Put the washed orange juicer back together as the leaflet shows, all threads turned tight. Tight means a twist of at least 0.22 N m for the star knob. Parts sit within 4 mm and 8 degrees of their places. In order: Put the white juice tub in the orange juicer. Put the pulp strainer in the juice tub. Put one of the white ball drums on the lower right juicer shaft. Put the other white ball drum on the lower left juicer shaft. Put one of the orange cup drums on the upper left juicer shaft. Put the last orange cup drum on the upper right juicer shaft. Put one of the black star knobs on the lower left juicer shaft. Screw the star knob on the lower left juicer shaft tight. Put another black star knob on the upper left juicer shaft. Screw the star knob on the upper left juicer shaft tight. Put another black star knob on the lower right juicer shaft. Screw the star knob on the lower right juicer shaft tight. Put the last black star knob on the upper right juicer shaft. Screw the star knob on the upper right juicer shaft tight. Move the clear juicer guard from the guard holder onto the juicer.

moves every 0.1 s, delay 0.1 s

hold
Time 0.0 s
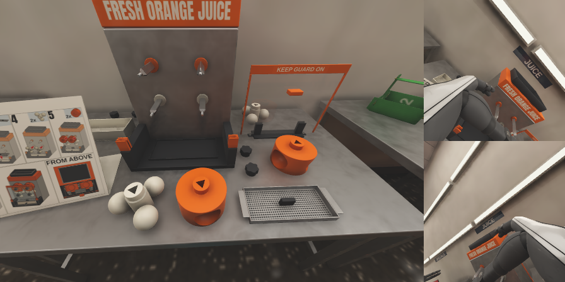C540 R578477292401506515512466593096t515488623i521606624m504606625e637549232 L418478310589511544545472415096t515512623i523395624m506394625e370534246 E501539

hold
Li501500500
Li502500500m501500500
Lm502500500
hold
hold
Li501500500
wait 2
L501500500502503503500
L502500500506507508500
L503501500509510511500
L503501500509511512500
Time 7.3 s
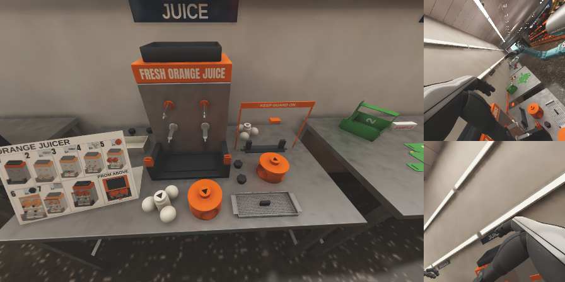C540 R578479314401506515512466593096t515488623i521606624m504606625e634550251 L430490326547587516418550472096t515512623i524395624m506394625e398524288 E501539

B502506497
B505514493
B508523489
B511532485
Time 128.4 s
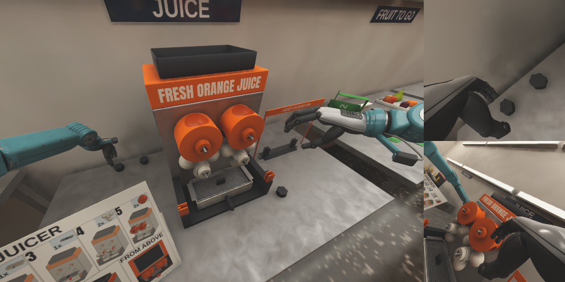C540 R565562332450582529429442541057t516511624i524582625m506583625e635547246 L385625369503600491544490411056t515489624i524418625m507418625e388549282 E503539

L494515511507501503500
L496508507505501502500
hold
L499501500
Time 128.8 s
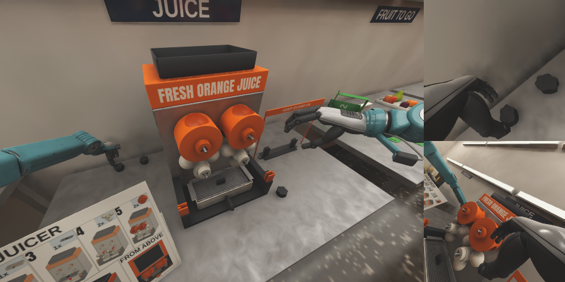C540 R565562332450582529429442541057t516511624i524582625m506583625e635547246 L382630373500600500543500410056t515489624i524418625m507418625e390553284 E503539

hold
hold
hold
L500509500
L500519499e507507505
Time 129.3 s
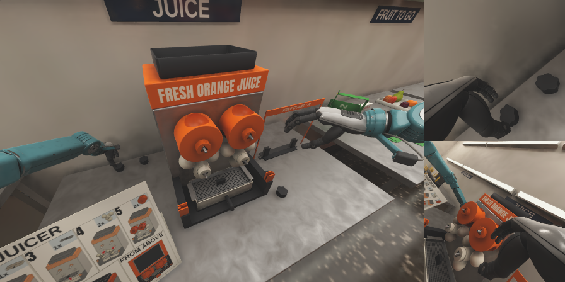C540 R565562332450582529429442541057t516511624i524582625m506583625e635547246 L382630373500600500543500410056t515489624i524418625m507418625e390554284 E503539

L500523499
L500520500t500497500i500503500m500503500
L500513500t500495500i500505500m500505500
L501505500t500495500
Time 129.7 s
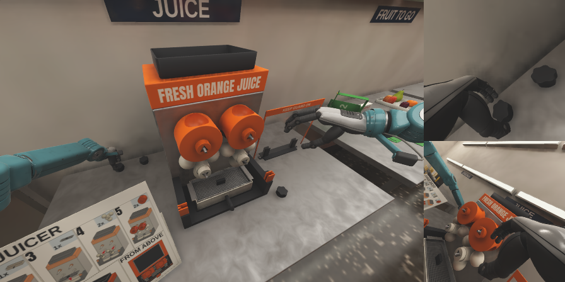C540 R565562332450582529429442541057t516511624i524582625m506583625e635547246 L382639373500600500543500410056t515489624i524418625m507418625e393558286 E503539

Lt500495500i500505500m500505500
Lt500496500i500505500m500505500
Lt500496500
Lt500499500i500501500m500501500
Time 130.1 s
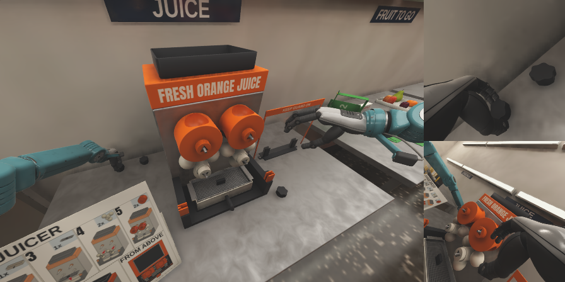C540 R565562332450582529429442541057t516511624i524582625m506583625e635547246 L382640373500600500543500410043t515483624i524424625m507425625e394558286 E503539

Lt500490499i500504500m500504499
Lt501482497i499508499m500508498
L500499500t501477495i499511498m499511497
L500490500
L500480500t502477494i499513497m499513496
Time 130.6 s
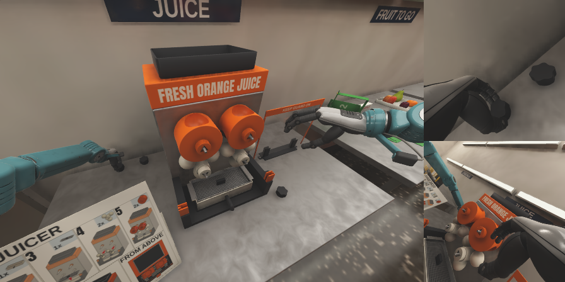C540 R565562332450582529429442541057t516511624i524582625m506583625e635547246 L382640373500600500543500410038t515479624i524427625m506427625e394558286 E503539

L502472497498500499500
L504468493495499498500
L508468487491499497500t501484497i499509499m500509498
L510471483489499497500
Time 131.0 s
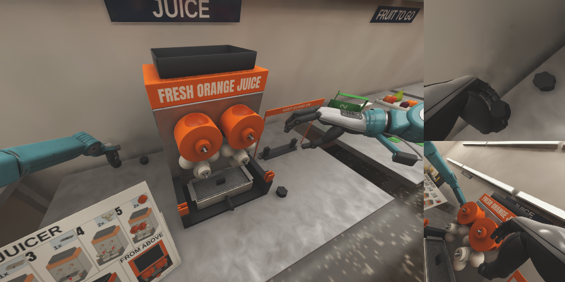C540 R565562332450582529429442541057t516511624i524582625m506583625e635547246 L383629371501600497543496410037t515479624i524427625m506427625e389552283 E503539

L509477483490500497500t501482496i499510498m500510497
L507483487492501497500t502479495i499511498m500511497
L504490493t501481496i499510498m500510497e498491499
L502497498t501483496i499508498m500509497
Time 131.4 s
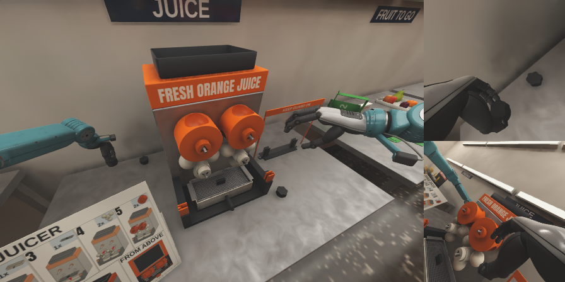C540 R565562332450582529429442541057t516511624i524582625m506583625e635547246 L387619364505598483543482411037t515480624i524428626m506427625e386546281 E503539

Lm500509498
hold
L500500500 B499499500
B494493503
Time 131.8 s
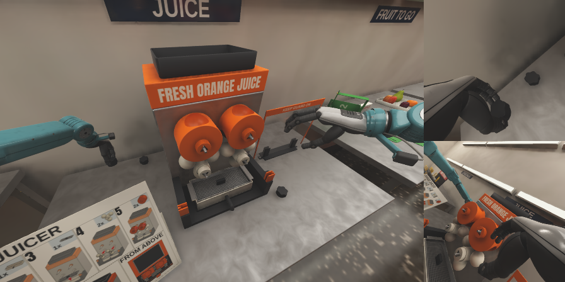C540 R565562332450582529429442541057t516511624i524582625m506583625e635547246 L387618363506598482543481411037t515480624i524428625m506427625e386545281 E503539

B484484507
B474473512
B467465515
B463461517
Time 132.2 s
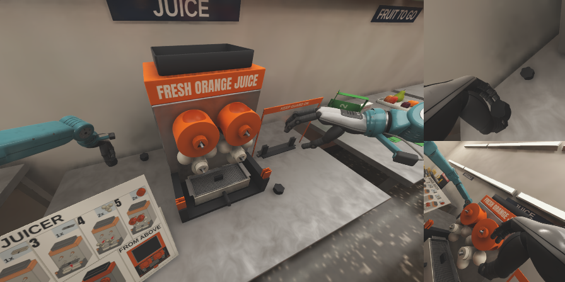C540 R565562332450582528429443541057t516511624i524582625m506583625e635547246 L388619363506598482542481412037t515480624i524428625m506427626e386545280 E503539

B463461516
B467466515
B475474512
B485484507
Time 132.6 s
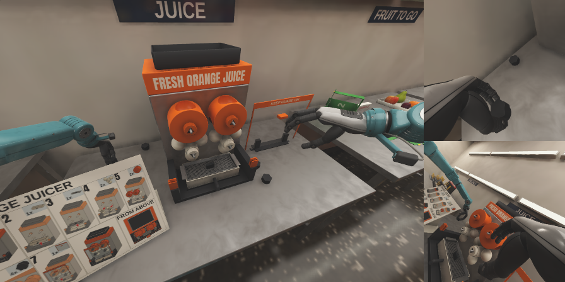C540 R565562332450582529429442540057t516511624i524582625m506583625e634547247 L387618363506598482543481411037t515480624i524428625m506427626e385545281 E503539

hold
hold
hold
hold
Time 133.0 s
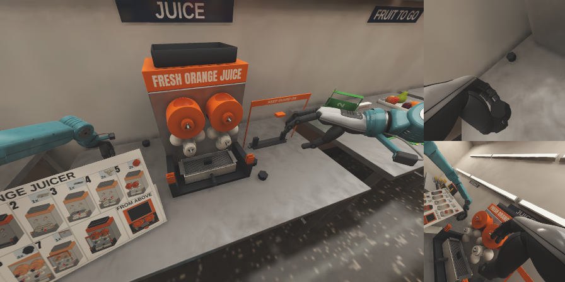C540 R565562332450582529429442541057t516511624i524582625m506583625e635547246 L387618363506598482543481411037t515480624i524428625m506427626e386545281 E503539

hold
hold
hold
L513494500500504499500
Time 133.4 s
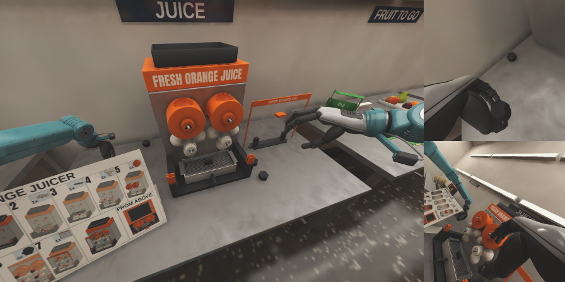C540 R565562332450582529429442541057t516511624i524582625m506583625e635547246 L387618363506598482543481411037t515480624i524428625m506427626e386545281 E503539

L527488499501509499500
L539483499502513498500
L546480499503515498500
L549478499504516498500
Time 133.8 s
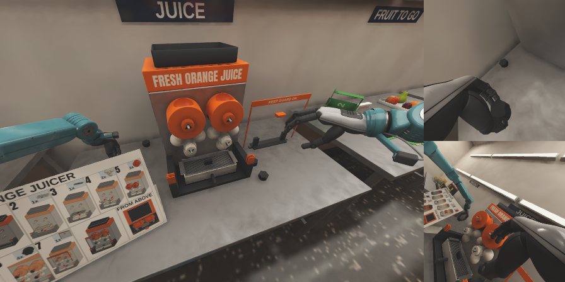C540 R565562332450582529429442541057t516511624i524582625m506583625e635547246 L397614363505598483532482407037t515480624i524428625m506427626e385543280 E503539

L550478497505516499500e500490500
L550479495506515500500t502482496i498509498m500510497e501489501
L551480494508514501500t502483496m500509497
L550481491510514501500
